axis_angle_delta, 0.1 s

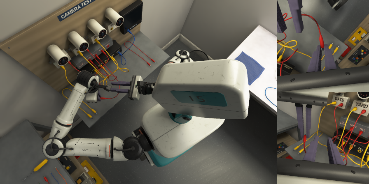R 390 174 232, 62 71 -34, 75 -66 0, 28. L 382 273 198, 0 1 -100, -85 53 1, 10. Base. Camera 53 242 1038, 27 -21 -94, -51 -86 4

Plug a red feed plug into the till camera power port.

right position: -2.9 3.9 0.3; rotation: -0.04 0.05 1.00 7.5
left position: 0.0 0.0 0.0; gripper: 0.0
base: 0.0 0.0 0.0
